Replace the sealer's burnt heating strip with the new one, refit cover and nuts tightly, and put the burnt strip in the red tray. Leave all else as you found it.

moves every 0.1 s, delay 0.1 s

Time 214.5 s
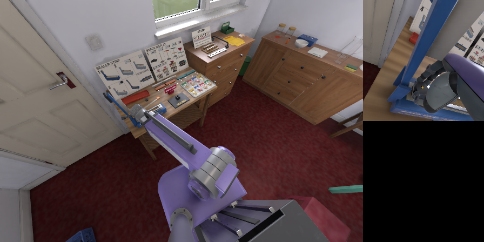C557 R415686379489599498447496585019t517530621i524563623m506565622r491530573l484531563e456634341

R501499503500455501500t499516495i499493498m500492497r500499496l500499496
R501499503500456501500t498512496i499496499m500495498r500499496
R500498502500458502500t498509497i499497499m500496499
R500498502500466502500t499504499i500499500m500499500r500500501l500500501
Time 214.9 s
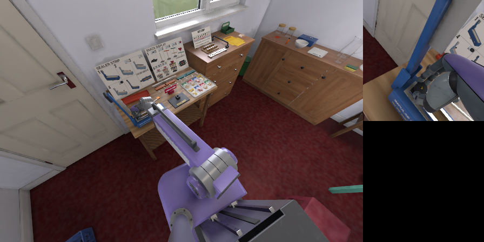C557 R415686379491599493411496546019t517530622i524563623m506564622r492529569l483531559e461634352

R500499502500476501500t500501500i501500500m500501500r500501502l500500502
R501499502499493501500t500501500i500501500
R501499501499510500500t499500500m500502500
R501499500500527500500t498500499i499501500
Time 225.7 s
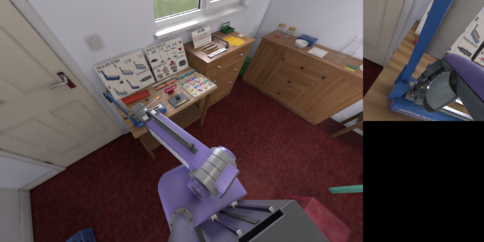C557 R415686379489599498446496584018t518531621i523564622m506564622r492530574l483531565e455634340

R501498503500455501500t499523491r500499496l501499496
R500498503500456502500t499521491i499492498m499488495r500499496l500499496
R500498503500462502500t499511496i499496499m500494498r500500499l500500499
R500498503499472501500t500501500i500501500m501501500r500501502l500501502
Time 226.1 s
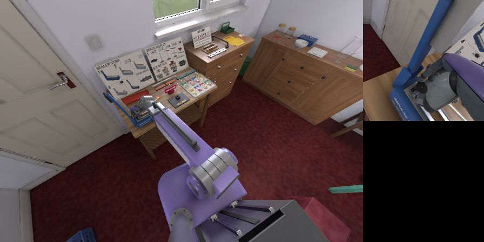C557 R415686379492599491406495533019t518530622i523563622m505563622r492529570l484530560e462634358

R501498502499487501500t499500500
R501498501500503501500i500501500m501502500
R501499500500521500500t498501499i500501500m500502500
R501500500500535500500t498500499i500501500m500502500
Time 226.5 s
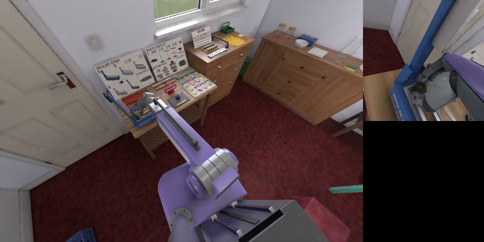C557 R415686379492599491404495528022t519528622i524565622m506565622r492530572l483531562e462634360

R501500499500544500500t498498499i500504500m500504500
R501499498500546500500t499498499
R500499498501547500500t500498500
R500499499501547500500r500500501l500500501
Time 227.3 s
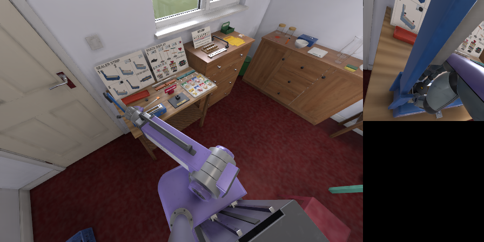C557 R415686379488599504495495600026t515527622i524569623m506567623r491531578l483532569e448634335

R501499500501508499500t501507498i500497499m500497499r500500498l500501500
R501500500500493499500t502517494i499493498m500493497r501499496l501500497
R501500501500479500500t503522492i499491498m499491496l501499496
R502500501500466500500t503519493i499493498r500499496l501499496
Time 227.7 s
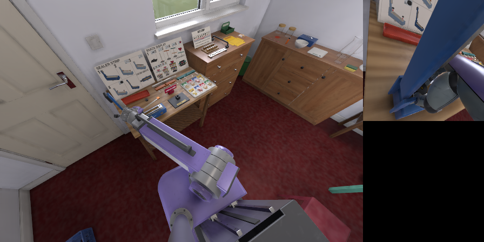C557 R415686379489599505500495600021t515529622i523564622m506565622r491531577l483532568e443634333

R502500501499458500500t502521492i499493498m500491496r500499496l501499496
R501499502499456500500t501520492r500499496l501499496
R501499502500456501500t500521492i499491498m500490496r500499496l501500496
R501499502500455502500t500523491i499491498m500489496r500499496l501500496
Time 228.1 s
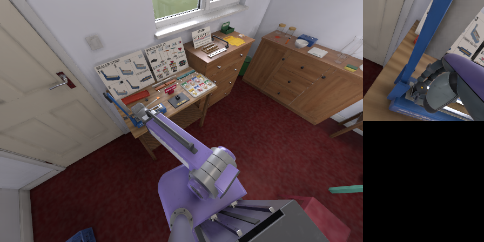C557 R415686379489599498446496584019t516530621i523564622m506565622r492530573l484531563e455634340

R501499502500455501500r500499496l501500497
R500499502500456501500t499521492m500490497r500499496l500500497
R500498502500462501500t499511496i499496499m500495498r500500499l500500499
R500498502499472501500t500501500i500501500m499500500r500501502l500500502
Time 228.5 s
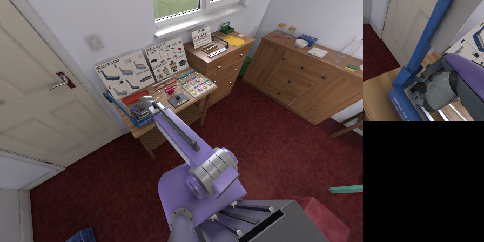C557 R415686379492599492408495538019t516530622i524563622m506564622r492528569l484531559e461634354

R500499502499483501500t500500499m500501500
R500499501499492501500t499500500i500501500m500501500
Rt499500500i500501500m500502500
Rt499500500i500501500m500502500
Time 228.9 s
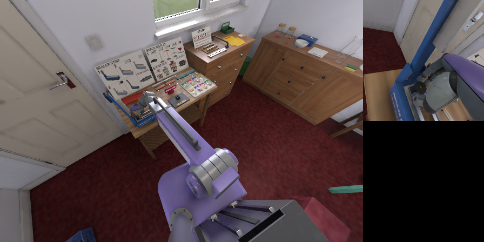C557 R415686379493599490402495518023t517527622i524565622m506565622r492529571l484531561e461634362

Rt499498499i500504500m500504500
Rt499497499i500503500
Ri500501500
R501499500500503500500t499499500
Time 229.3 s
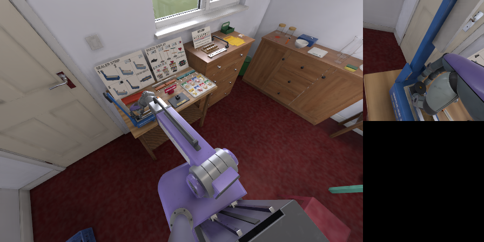C557 R415686379493599490402495518028t517525621i524567622m506569622r492529571l484531561e461634363

R501499499500510500500
R501499499500522500500t500499500i500501500r500500502l500500502
R502499499500534500500t499499500i500503500m500502500r500501503l499500504
R502499498500543499500t499499501m500502501l499501507
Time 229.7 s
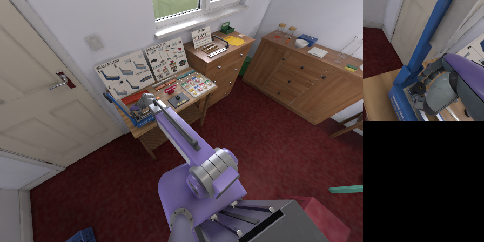C557 R415686379491599491408495538030t516524621i524568622m506569622r492529572l484531562e462634358

R502499498501547499500i500503501r500501503l499501506
R501499498501547500500r499501503l499501505
R500499498501547500500m501501500r499501503
R500499499502546500500t500504500i499499500m501497500l500501503
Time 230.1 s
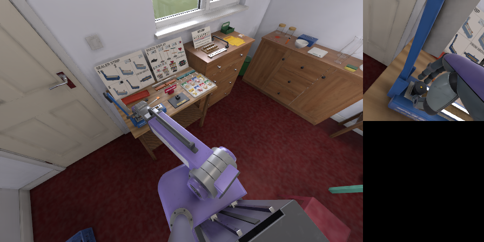C557 R415686379488599497449497586034t515523622i524571623m506571623r491531577l482531568e458634343

R500498500502545500500t500506500i499495500m500495500
R500498500502538499500t500506500i500494500m500495500
R500498500501525499500t500503499i500497499m500499499
R501499500501510499500t501510497i500495499m500496499r500499497l501500499
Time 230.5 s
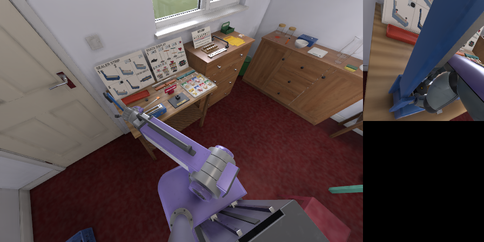C557 R415686379488599505503495600025t515527622i524567623m506567623r491532579l482532570e445634334

R502500501500495499500t502517494i499493498m500493497r500499496l501499496
R501500501500480500500t503523491i499490497m499490496l502499496
R502499501500467500500t503524490i499490497m499490496r500499496l502499496
R502499501500458500500t501523491i499492498r500499496l502500496
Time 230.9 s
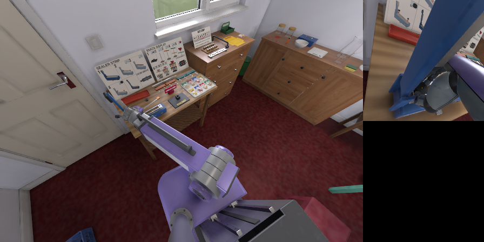C557 R415686379488599504490495599019t516530621i523563622m506564621r491531576l483531566e445634334

R502499502500455500500t501524490i498491498m500490496r500499496l501499496
R501499502500455501500r500499496l501499496
R501499503500455501500t500521492m500491497r500499496l500499496
R501499503500455501500t499519493i499492498m500492497r500499496
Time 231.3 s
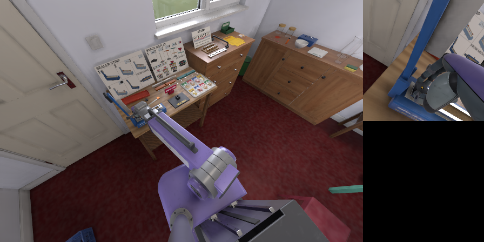C557 R415686379489599496435496576018t517531621i523563622m506564621r491530572l484530561e458634342

R501499503500456501500t498517494i500494498m500494498r500499496
R500499503500462502500t499510497i500496499m500497499r500500499
R500499503500471502500t500501500i499500500m500499500r500501502l500500501
R500499502499484501500t500500499i499501500m500501500
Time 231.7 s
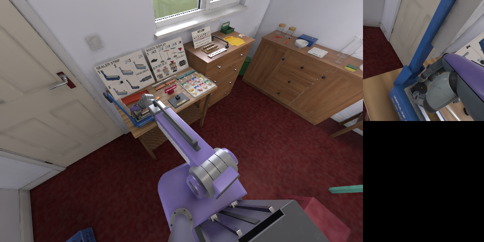C557 R415686379492599491405495529019t517529622i524563622m506564622r491529569l484530559e462634357

R501499502499502500500t499500499
R501499501500519500500t498500499i500501500m500502500
R501499500500534500500i500501500m500502500
R501499499500543500500t498497500i500504500m500505500
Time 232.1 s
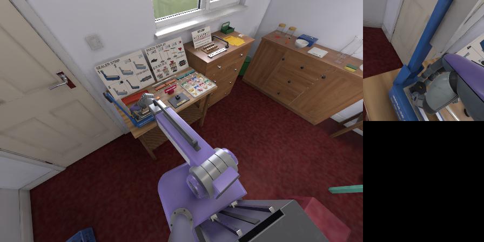C557 R415686379491599492411496545024t517527621i523565622m506566622r491530571l483530560e462634355

R501499498501546500500i500505500m500503500
R501499498501547500500t500497500
R500499498501547500500t500498500i500501500m500501500r500500502l500501503
R500499499501546500500t499503500i501500500m500500501r500502507l499503511
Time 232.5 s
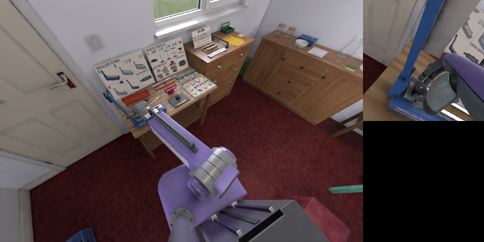C557 R415686379488599497449496586030t516524621i523570622m506569622r491530571l483530560e458634342

R500498500502545499500t499504501i501499501m500498501
R501498500502538499500i501499501
R501498500501525499500t499504500i500498500m500496500r500500501
R501499500500510499500t500502500m501500500
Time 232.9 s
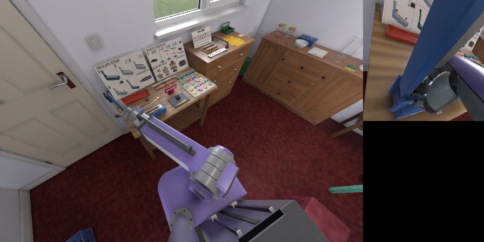C557 R415686379488599506503495600027t515526622i524569623m506568623r491532578l482532570e445634334

R501500501500495499500t501510497i499495499m500497499r500499497l500500499
R501500501500480500500t503519493i499491498m500493497r500499496l501499496
R502500501500467500500t504527489i498487497m499488495r500499496
R502500501500458500500r500499496l501499496
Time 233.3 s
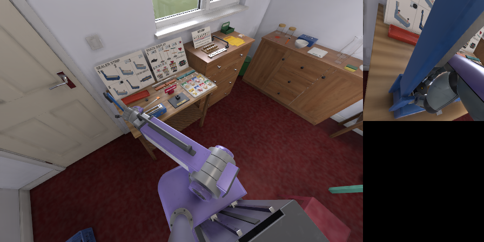C557 R415686379488599504490495599021t516529621i523564622m506565622r492531576l483532567e445634334

R502499501500455500500t501525490m500489496r500499496l501499496
R501499502500456501500i499489497r500499496
R501499502500455501500t499523490i499489497r500499496l501500496
R501499502500455501500t499521492i499491498m500491497r500499496l501500496
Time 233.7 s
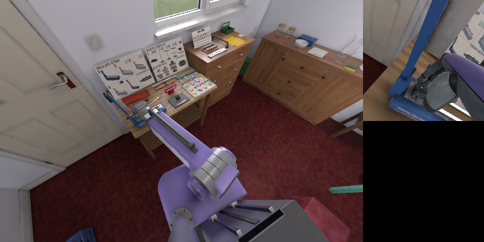C557 R415686379489599496435496576019t517530621i523564622m506565622r492530572l483531563e458634342

R500499503500456501500t498519493i499492498m500492497r500499496
R500499502499461501500t499511496i499496499m500495498r500500499l500500499
R500499502499470501500t500501500i500499500m500499500r500501502l500500502
R500499502499481501500t500500499i500501500m500501500
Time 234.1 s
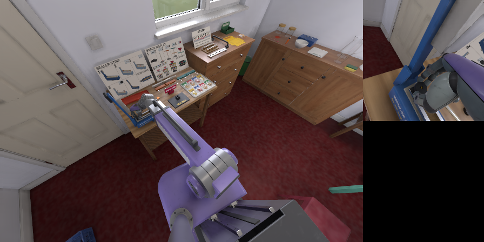C557 R415686379493599491404495529020t517529621i524564622m506565622r492529569l484531559e462634357

Rt499500500l500500502
R501499501500497501500t499500500i500501500m500502500
Rt499500500i500501500m500502500
R501499500t499497499i500505500m500504500
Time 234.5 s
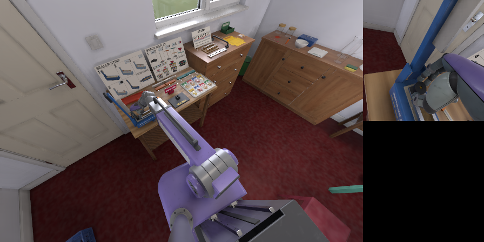C557 R415686379493599490402495518024t518527622i524565622m506566622r492530571l483531561e461634363

Rm500503500
Ri500503500
R501499500500503500500t499498500m500501500r500500502l500500502
R501499500500510500500
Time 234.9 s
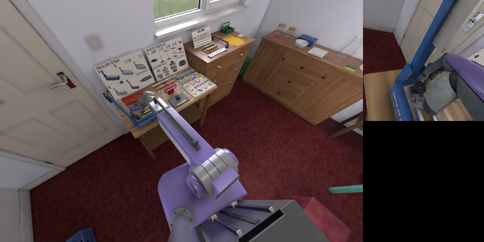C557 R415686379492599490402494518030t517524621i524569622m506569622r492530571l483531562e461634363

R501499499500520500500l500500502
R501499498500533500500i500501501m500501501r500501502l499501504
R501499498500543499500t499500501i500502501m500502501r500501503l500500503
R502499498500547499500i500502500
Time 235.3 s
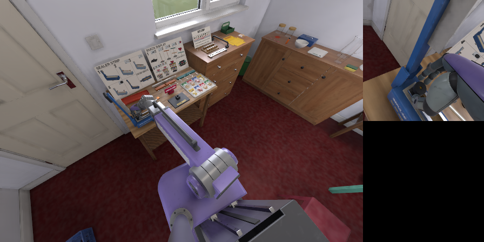C557 R415686379490599492414495550032t516523621i524570623m506570622r492530574l483531565e462634355

R501499498501547500500r499501503l500501505
R500499498501547500500
R500498499502547500500t499503500i500495500m500497500
R500498500502545500500t499505500i500496500m500495500
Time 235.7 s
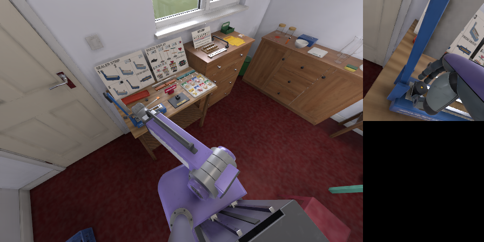C557 R415686379488599499462496592033t515523622i524572623m506571623r491532578l482532569e455634340

R500498500502539500500t500505500i500496500
R500499500501527499500t500501500i500499500m500499500l500501501
Rt501508498i499496500m500497499r500499498l500501500
R502499501500496499500t502517494i499492498m500493497r500499496l501500497
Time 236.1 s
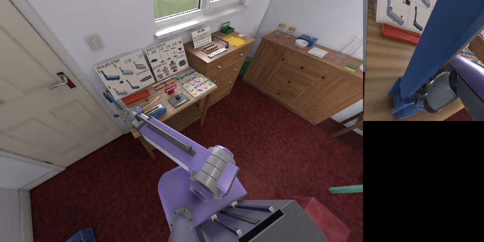C557 R415686379489599506508495600025t515527622i524567623m506567623r491532579l482532570e443634333

R502499501500481500500t503526489i498487496m500488495l501499496
R502500501500468500500t503522491i499491497m500491496r501499496l502499496
R502499501500460500500t501521492i499492498m500491497r501499496l502499496
R502499502500456500500t501523491i499490498m499490496r500499496l501500496
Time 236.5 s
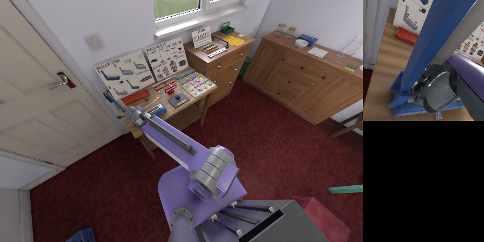C557 R415686379488599502478495597018t517530621i523563622m506564621r492531575l483531565e448634335

R501499502500455501500r500499496l501499496
R501499502500455501500t500521492i499491498m499490497r500499496l500499496
R501498503500455501500t499518493i499493498m500492497r500499496l500500496
R501498503500456501500t498515495i499495499m501494499r500499496
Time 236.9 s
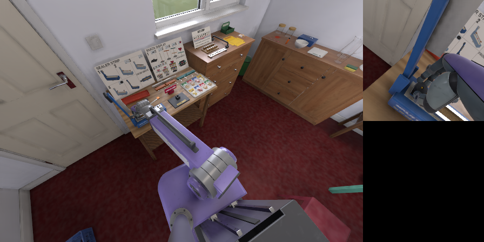C557 R415686379490599495425496566018t517530621i524562622m505564622r492529570l484530560e459634345

R501497503500460502500t498513496i499496499m501496499r500499496
R500496502500469502500t497511496i499497499m500497499r500500496l500500498
R500496502499480501500t497509497i499498499m500497499r500500496
R500496502499490501500t496507498i500499500m500498499
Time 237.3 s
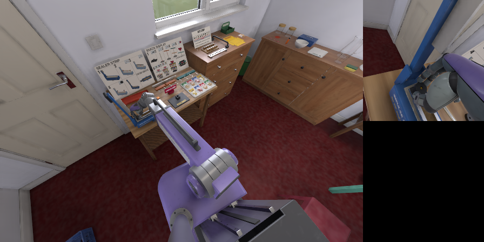C557 R415685379493599491403495523020t517529622i524563622m506564622r492529566l483531557e462634360

Rt496508498r500500497l501500501
Rt497511497i500498500
Rt497510497
Rt498508497i500499499m500499499l500500501
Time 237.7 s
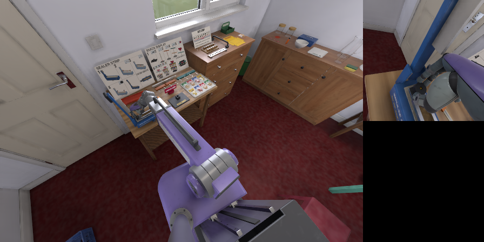C557 R415685379493599489402495518021t516528622i524563623m507565622r492529565l484531556e461634363

R501499502t499503499i500499500m500499500r500500499l500500501
R501501501501501500500t500499500i500501500m500500501r499500500l500500499
R501501501501506500500m500501500r499500500l501500500
R501500501500514500500t499499500i500501500r500500501
R501499500500527500500t499499500i500501500m500502499r501500500
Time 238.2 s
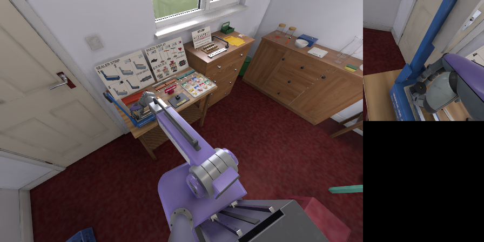C557 R415686379492599490403495523023t516527622i524565623m507566623r492528565l483531556e462634362

R501499499500538499500t499498500i500503500m500503500
R502500498500545499500t500495500i500506500m500505500r500500502l500500502
R501499498501547500500t500496500r499501506l499500505
R500499498501547500500t500498499i500504500m500503500l499501510
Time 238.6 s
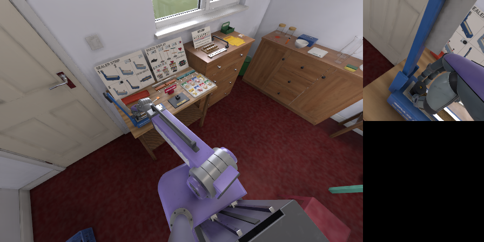C557 R415686379489599494428497570031t515524622i524569623m507569622r492528566l484531557e461634349

R500499498501547500500t500503500i499500500m500500501r499503510l499502513
R500499499502546500500t500507500i500496500m500497501
R500498500502543499500t500505500i500496500
R501498500502533499500t500505500i500496500m500495500
